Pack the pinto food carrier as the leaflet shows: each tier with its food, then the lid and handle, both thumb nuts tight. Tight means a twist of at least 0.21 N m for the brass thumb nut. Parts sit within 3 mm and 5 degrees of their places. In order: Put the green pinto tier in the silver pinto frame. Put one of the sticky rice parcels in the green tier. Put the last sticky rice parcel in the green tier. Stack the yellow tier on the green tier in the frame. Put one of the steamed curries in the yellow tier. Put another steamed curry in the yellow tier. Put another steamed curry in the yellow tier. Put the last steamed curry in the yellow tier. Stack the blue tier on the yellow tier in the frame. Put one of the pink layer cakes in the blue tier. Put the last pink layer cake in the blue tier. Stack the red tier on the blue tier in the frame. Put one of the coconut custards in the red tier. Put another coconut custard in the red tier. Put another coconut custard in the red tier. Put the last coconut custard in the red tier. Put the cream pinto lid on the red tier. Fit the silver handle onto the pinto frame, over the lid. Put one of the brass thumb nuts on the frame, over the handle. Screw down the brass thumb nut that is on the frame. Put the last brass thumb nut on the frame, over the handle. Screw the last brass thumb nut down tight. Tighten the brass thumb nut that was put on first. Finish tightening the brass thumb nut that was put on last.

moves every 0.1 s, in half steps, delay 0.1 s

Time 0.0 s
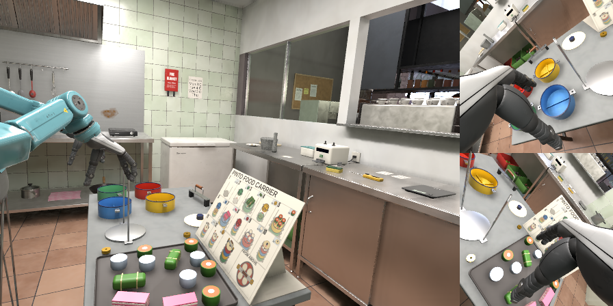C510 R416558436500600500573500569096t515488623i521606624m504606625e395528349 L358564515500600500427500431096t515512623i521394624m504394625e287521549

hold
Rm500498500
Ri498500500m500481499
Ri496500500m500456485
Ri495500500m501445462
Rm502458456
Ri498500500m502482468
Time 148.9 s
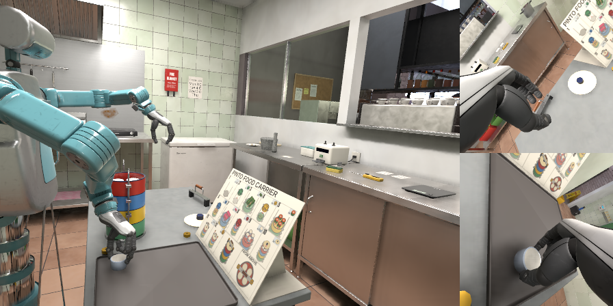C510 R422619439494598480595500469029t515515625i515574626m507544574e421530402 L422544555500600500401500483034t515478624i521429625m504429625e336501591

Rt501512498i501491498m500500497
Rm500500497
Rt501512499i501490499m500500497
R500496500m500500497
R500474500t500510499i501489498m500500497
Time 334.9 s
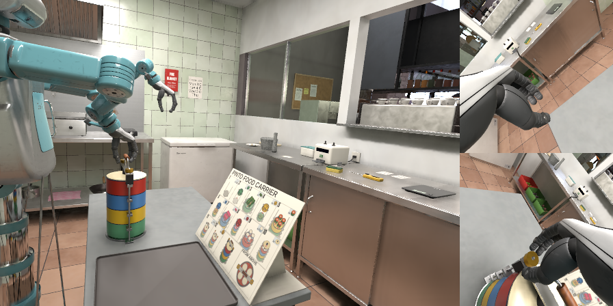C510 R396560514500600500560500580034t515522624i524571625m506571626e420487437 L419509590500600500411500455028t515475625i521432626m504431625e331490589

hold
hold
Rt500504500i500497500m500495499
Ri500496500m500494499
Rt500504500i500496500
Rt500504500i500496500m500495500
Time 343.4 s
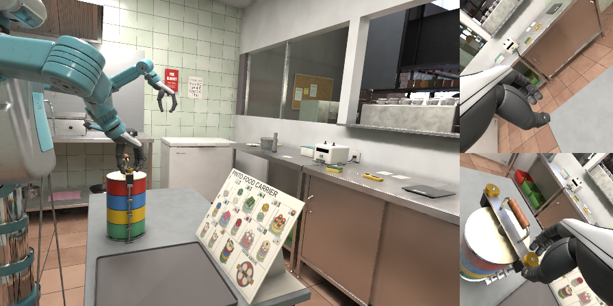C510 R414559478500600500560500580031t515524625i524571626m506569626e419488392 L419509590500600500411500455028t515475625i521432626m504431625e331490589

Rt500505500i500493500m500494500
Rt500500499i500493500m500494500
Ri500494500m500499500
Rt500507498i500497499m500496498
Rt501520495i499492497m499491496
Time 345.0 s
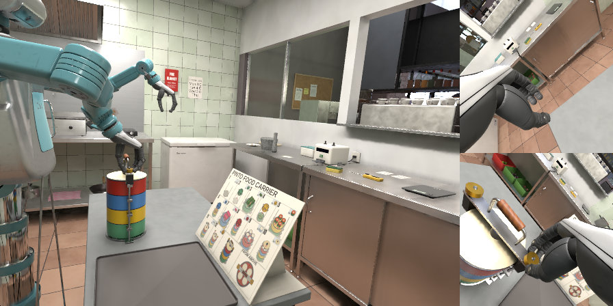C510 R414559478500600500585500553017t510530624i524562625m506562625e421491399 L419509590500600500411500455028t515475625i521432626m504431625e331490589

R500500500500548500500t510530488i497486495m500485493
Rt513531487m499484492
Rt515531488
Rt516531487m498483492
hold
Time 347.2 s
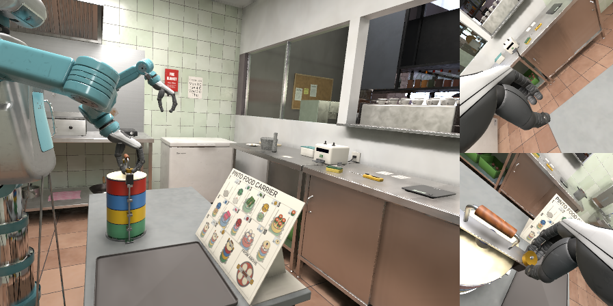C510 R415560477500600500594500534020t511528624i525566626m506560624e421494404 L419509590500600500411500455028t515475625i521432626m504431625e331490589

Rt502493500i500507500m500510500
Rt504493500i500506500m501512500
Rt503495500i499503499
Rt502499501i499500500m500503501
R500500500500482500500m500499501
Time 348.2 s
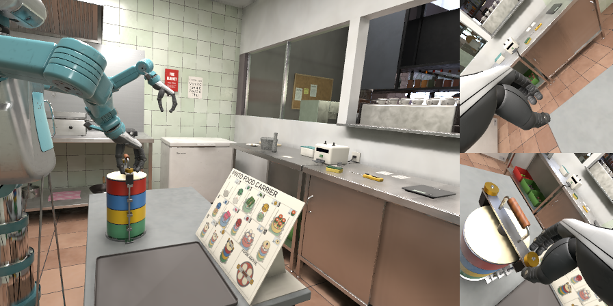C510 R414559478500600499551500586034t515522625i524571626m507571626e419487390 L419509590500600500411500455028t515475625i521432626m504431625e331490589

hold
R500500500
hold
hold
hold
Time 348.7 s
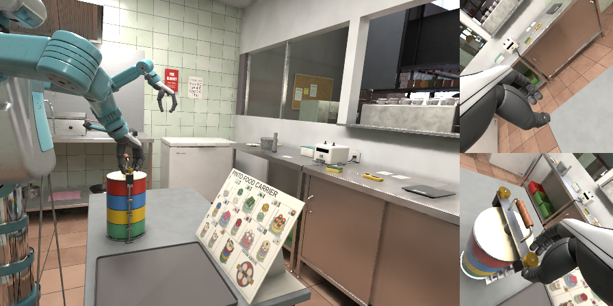C510 R414559478500600500546500589034t515522625i524571626m507571626e418486389 L419509590500600500411500455028t515475625i521432626m504431625e331490589

R499502498
hold
hold
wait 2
Rt500503500i500496500m500497500
Rt500505500i500494500m500494500
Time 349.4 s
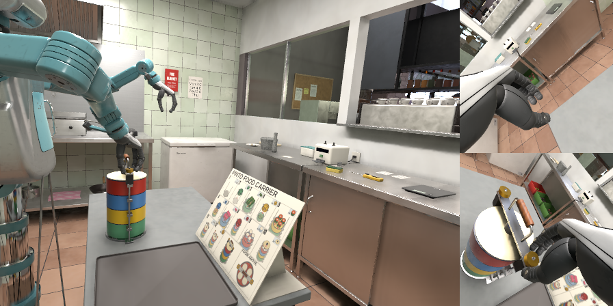C510 R414560478499600500546500589034t515522625i524571626m507571626e418486389 L419509590500600500411500455028t515475625i521432626m504431625e331490589

Rt500505500i500499500
Rt500505500m500494500
Rt500505500m500494500
Rt500501500i500499500m500499500
Rt501512496i499492498m499494497
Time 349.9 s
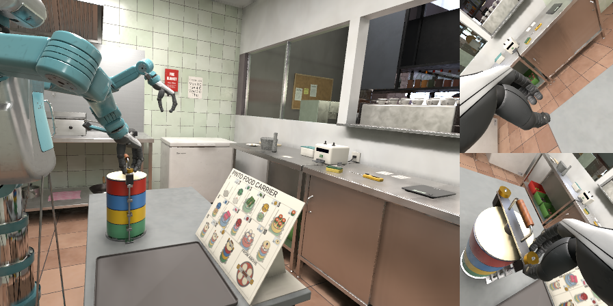C510 R414560478500600500546500589024t515527625i524569626m507564626e418486389 L419509590500600500411500455028t515475625i521432626m504431625e331490589

Rt502524491i499486496m499489494
Rt503532487i498484495m499485493
Rt503530488i498487496m499485493
R500498500t502527490i498489497
Rt502521493i499492498m500489496
R500498500500504500500
R500500500500532500500e504512515
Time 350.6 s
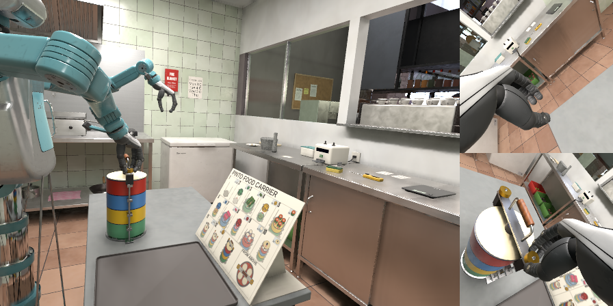C510 R414560478499600500546500589019t515530624i523564625m505564625e418486389 L419509590500600500411500455028t515475625i521432626m504431625e331490589

R501500502499560498500t501521493m500488495
R501500502499576498500
R502500499500574500500t505523491i498490496m499487494e513528556
R500498500500548500500t508527490i498488496m499487494
Rt509529488i498487495m499486494
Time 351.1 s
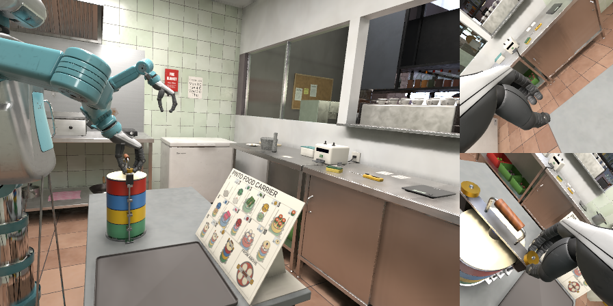C510 R414560478500600500585500552017t510531623i524563624m506562624e421493399 L419509590500600500411500455028t515475625i521432626m504431625e331490589

Rt511529488i497487496
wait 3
Rt513529488i498486495
hold
Rt510521493i498490497m500490496
Rt502506498i499497499m500497499
Rt499500500i499501500m500501500
Rt500499500i500502500m500501500
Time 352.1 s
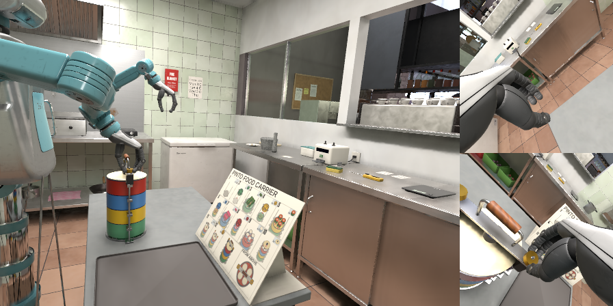C510 R414560478500600500587500549018t509530623i524564625m506563625e421493400 L419509590500600500411500455028t515475625i521432626m504431625e331490589

Rt501499500i500502500m500502500
Rt501499500i500503500m500502500
Rt502493500i500506500m500506500
Rt504492500m500506500
Rt505494500i500503500
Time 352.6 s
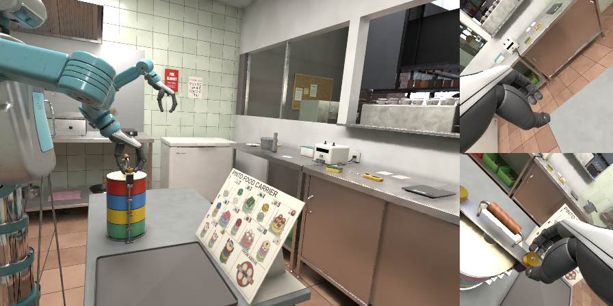C510 R414559478500600500587500549031t511524624i524570625m506569625e421493400 L419509590500600500411500455028t515475625i521432626m504431625e331490589

Rt504498500
R500502500500494500500t502500501
R500502500500472500500t501501501
R502500499500454500500
R502498499502466499500
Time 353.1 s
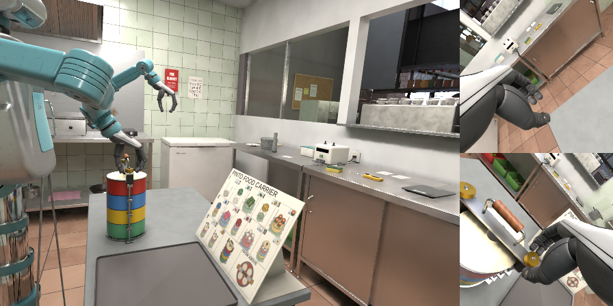C510 R414560478500600500577500564034t515522625i524571625m506571625e420491396 L419509590500600500411500455028t515475625i521432626m504431625e331490589

R500498500
R498500501500498500500
hold
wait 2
Rt500503500i500498501m500497500
R501502502t500506500i500496501m500495500
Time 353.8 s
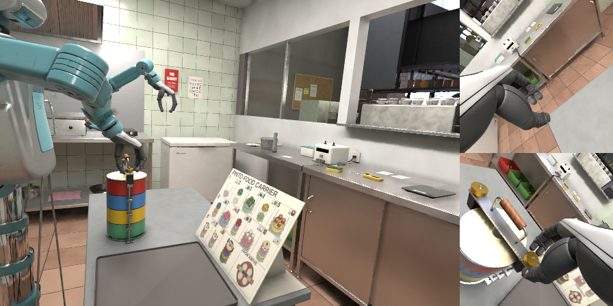C510 R414559478500600500573500568033t515522625i524571625m506571625e419491394 L419509590500600500411500455028t515475625i521432626m504431625e331490589

Ri500496500m500495500
R500500500t500505500i500493500m500495500
Rt501500500i500494500m500495500
Ri500494500m500495500
Rt501506498i499496499m500498499
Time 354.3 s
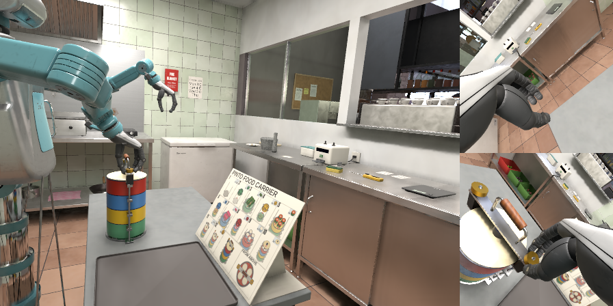C510 R414560478500600500573500568022t515527625i524565626m506565626e420491394 L419509590500600500411500455028t515475625i521432626m504431625e331490589

Rt501520494i498492497m500494497
Rt503531489i497487495m499489495
Rt504533487i497484494m499486494
Rt504532487i498483493
Ri498482493
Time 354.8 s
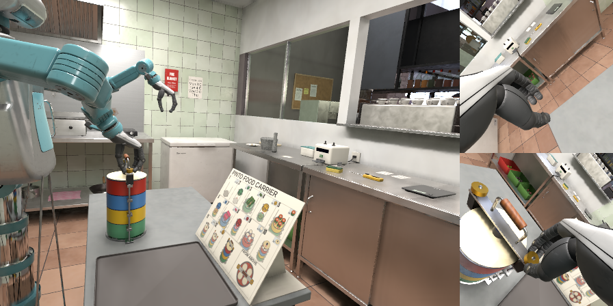C510 R414560478500600500573500568018t515530624i524563625m506562625e419491394 L419509590500600500411500455028t515475625i521432626m504431625e331490589

hold
Ri497483494
R501498502501504502500
R501500502501532502500e507506527
R501500502500560500500
R501500502498576499500
R500500500498574501500
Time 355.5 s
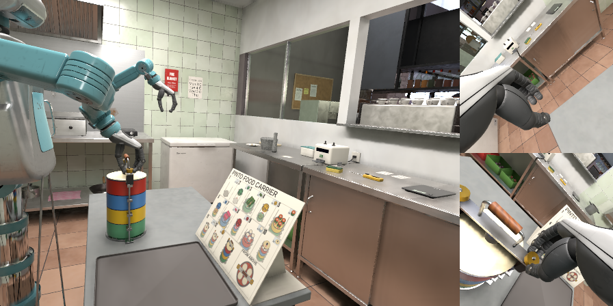C510 R414560478500600500589500545017t510530624i525562625m506563625e421493400 L419509590500600500411500455028t515475625i521432626m504431625e331490589

R502498499500548500500t511531487i497485495m499485493
Re501500520
Rt514531487
R501498498500502500500
hold
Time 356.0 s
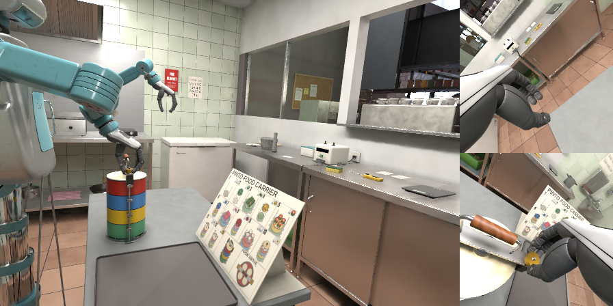C510 R414560478500600500598500519017t509531624i525561625m506563625e421497409 L419509590500600500411500455028t515475625i521432626m504431625e331490589

hold
Rt515532487i496485494
Rt514529489i496486494m499486493
Rt506514497i498494498m500493498
Rt499500500i501500500m500501500
Rt500499499i500501500
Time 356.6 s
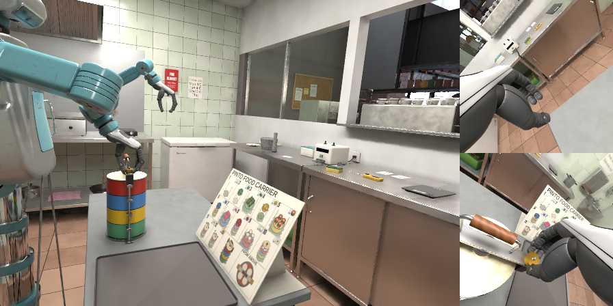C510 R414560478500600501598500518018t509529624i525561625m506563625e421497409 L419509590500600500411500455028t515475625i521432626m504431625e331490589

R500500500t500499499i500502500m500502500
Rt501499500i500502500m500502500
Rt500498500i500504500m500504500
Rt504493500i499508500m500507500
Rt505494500m500505500
Rt505497501
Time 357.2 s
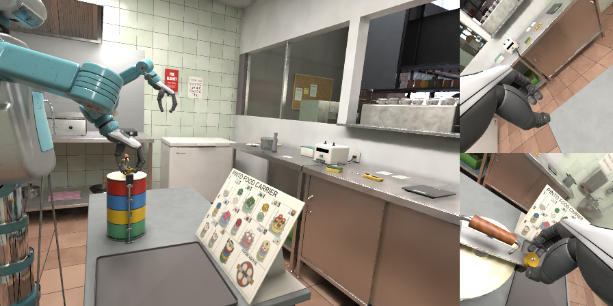C510 R414560478500600500598500518028t509525624i525567625m506568625e421497409 L419509590500600500411500455028t515475625i521432626m504431625e331490589

Ri499502500
R500500500500470500500t502501500
R500500500500430500500t501501500
R499500498500404500500e489458414
R499500498500398500500
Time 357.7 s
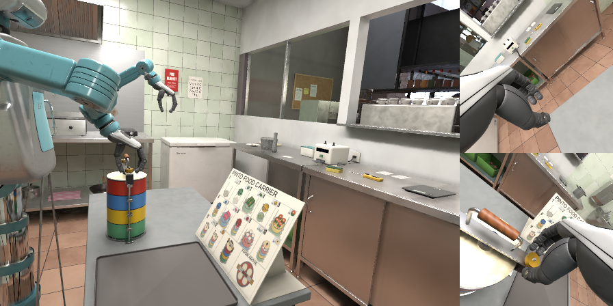C510 R414560478499600500592501540034t515522624i524572625m506571625e421494403 L419509590500600500411500455028t515475625i521432626m504431625e331490589

R500498500502426499500
R501498502502468499500
hold
R500500500
hold
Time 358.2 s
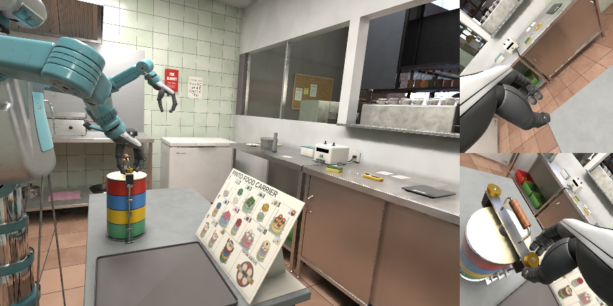C510 R414560478500600500560500580034t515522624i524572625m506571625e419488391 L419509590500600500411500455028t515475625i521432626m504431625e331490589

hold
R499500498t500501500i500499500m501499500
Rt500505500i500495500m501495500
Rm500495500
Rt500505500i500495500m500495500
Rt500504500i500495500m500495500
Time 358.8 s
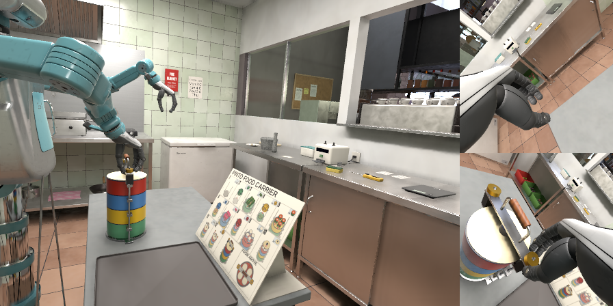C510 R414560478500600500560500580027t515526624i524568625m507568625e419488391 L419509590500600500411500455028t515475625i521432626m504431625e331490589

Rt500502500i500495500m500495500
Rt500499500i500494500m500499500
Rt501508498i499496499m500496498
Rt502521494i498492497m499491496
Rt503529489i498489495m499487494
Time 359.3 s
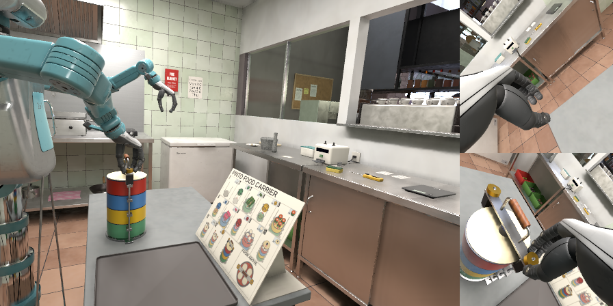C510 R414560478500600500560500580022t515527625i524563626m507564626e419488391 L419509590500600500411500455028t515475625i521432626m504431625e331490589

Rt502523492i499490496m499489495
Rm500488495
Ri498489497
Ri498490497
R502500499500502500500
R500500500500524500500
R500500500500554500500e511520539
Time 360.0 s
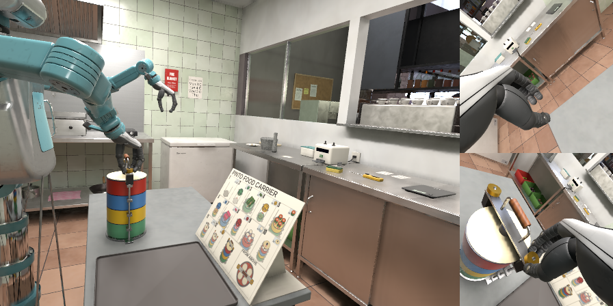C510 R414560478500600500561500580019t515529624i524562625m507564625e419488391 L419509590500600500411500455028t515475625i521432626m504431625e331490589

R502500499500574500500t503525491i498489496m498486494
R502500499500578500500t506527490i497488496m498484494
R502498499500556500500t509530488i497486495m499483493
R503498497499526498500t512530488
Rt515530488m499482492
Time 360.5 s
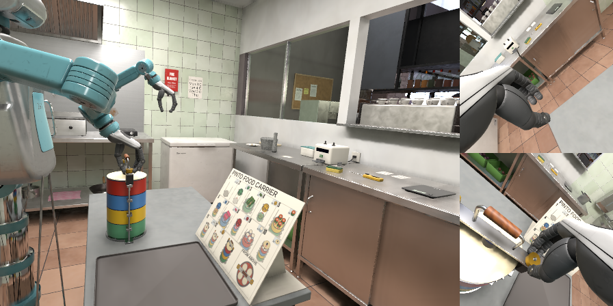C510 R414560479499600501594500535016t507531623i525560625m507564626e421496404 L419509590500600500411500455028t515475625i521432626m504431625e331490589

hold
hold
R500500500500500500500t516530488
hold
hold
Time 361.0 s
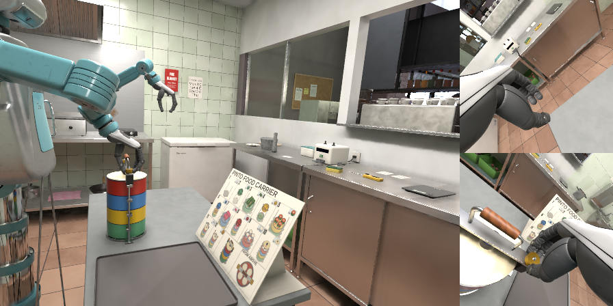C510 R414560478500600501594499534016t511531624i526560625m506563625e421496404 L419509590500600500411500455028t515475625i521432626m504431625e331490589

Rt512531487i495486494m500484492
hold
R500500500
R500500500
hold
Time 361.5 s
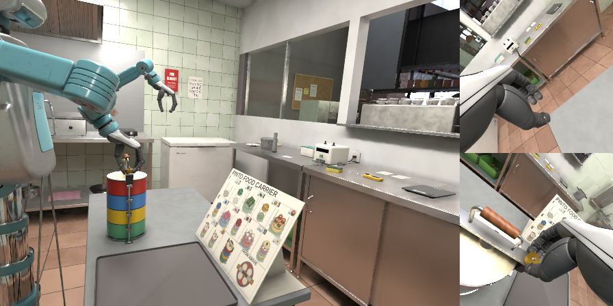C510 R414560478500600501594500534017t513530624i524562625m506563625e421496404 L419509590500600500411500455028t515475625i521432626m504431625e331490589

hold
Rt507520494i498490497m500490496
Rt501503499i500498499m500498499
Rt500499500i500501500m500501500
Rt500499500i499502500m500501500
Rt501499500i499502500m500502500
Rt501498500i500502500m500502500
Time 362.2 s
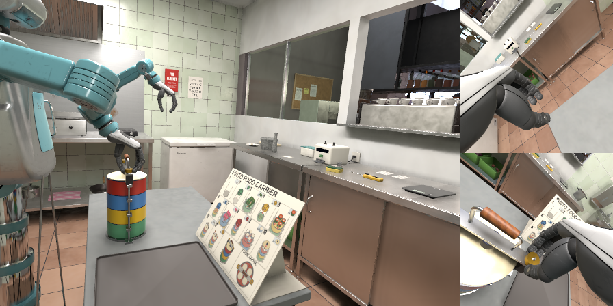C510 R414560478500600501594500534023t513527624i524565625m506566626e421496404 L419509590500600500411500455028t515475625i521432626m504431625e331490589

Rt501493500i500507500m500507500
Rt502494500i500508500m500507499
Rt501496500i500505500m500504500
hold
R500500500498486501500t500501500m500499500
R502500499498448501500
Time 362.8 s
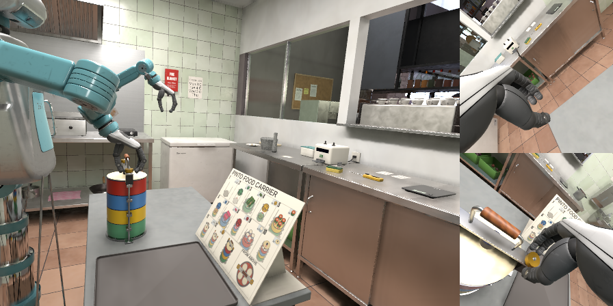C510 R414560478500600501594500535036t514522624i524572625m506572625e421496404 L419509590500600500411500455028t515475625i521432626m504431625e331490589

R504498499500414500500e487462423
R501498498500400500500
R501498498502412499500
R502498499502450499500
hold
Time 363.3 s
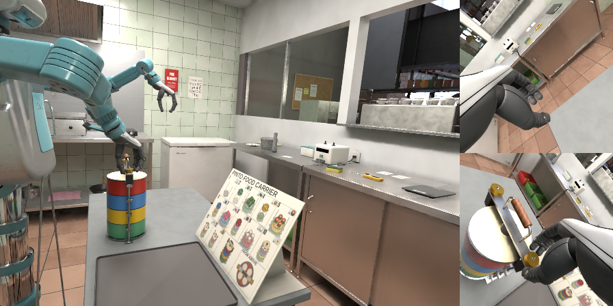C510 R414560478500600500548500587034t515522624i524572625m506572625e418487389 L419509590500600500411500455028t515475625i521432626m504431625e331490589

hold
hold
R500500500501502502500
Rt500502500i499498500m500498500
R498502499t500504500i499495500m500495500
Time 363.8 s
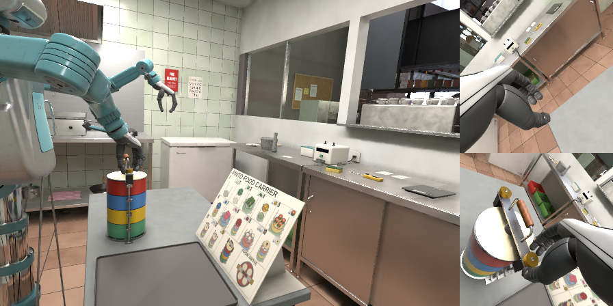C510 R414559478500600500547500588034t515522624i524572625m506572625e418487389 L419509590500600500411500455028t515475625i521432626m504431625e331490589

Rt500504500
R500500500t500504500i500495500m500495500
Rt500504500i500495500m500495500
Rt500504500m500495500
Rt500499500i500495500m500495500
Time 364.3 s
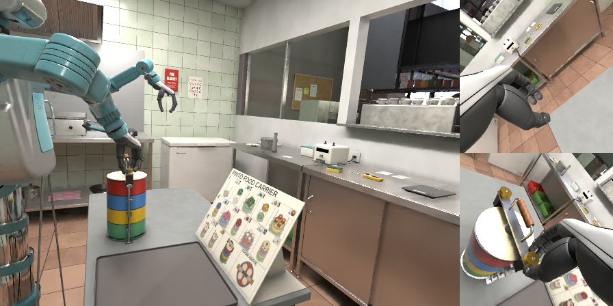C510 R414560478500600500547500588022t515527625i524564626m506563625e418487388 L419509590500600500411500455028t515475625i521432626m504431625e331490589

Rt501505499i500497499m500498499
Rt502518495i499492498m500493497
Rt503530489i498488495m500489494
Rt504532487i498485495m499487494
Rt504532487i498484494m499486493
Rm499486494
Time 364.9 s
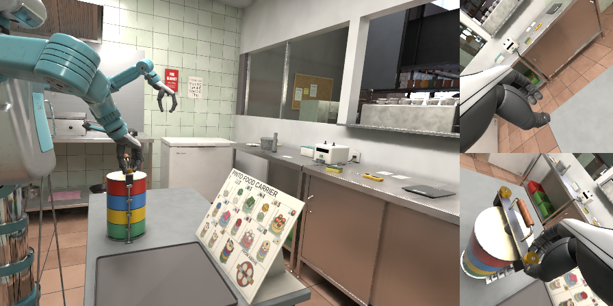C510 R414560478500600500547500588018t514530624i525563625m506562624e418487388 L419509590500600500411500455028t515475625i521432626m504431625e331490589

hold
R498498501500506500500
R498500501500532500500e505510517
R499500502500562500500
R501500502500576500500
R500500500500576500500t510531488m500485493e514530558
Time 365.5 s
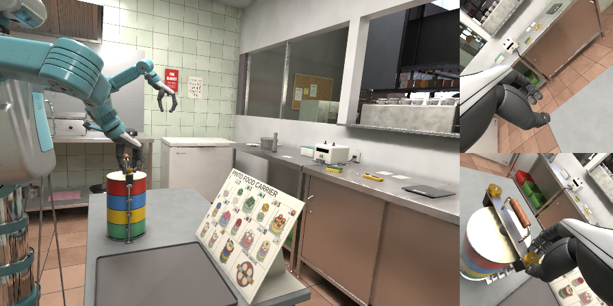C510 R414560478499600500565500576017t510530624i525562625m505562625e419490392 L419509590500600500411500455028t515475625i521432626m504431625e331490589

R502498499499550498500
Rt516530488i496487495m500483492
R500498500500504500500
hold
Rt517530488i496484494m498485493
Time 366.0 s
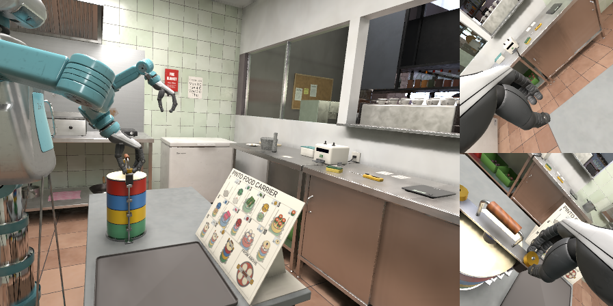C510 R414560478500600501588500548015t507532623i525562625m507562625e420494399 L419509590500600500411500455028t515475625i521432626m504431625e331490589

hold
Rt519530487
hold
hold
Rt519531487i495482493m500488494
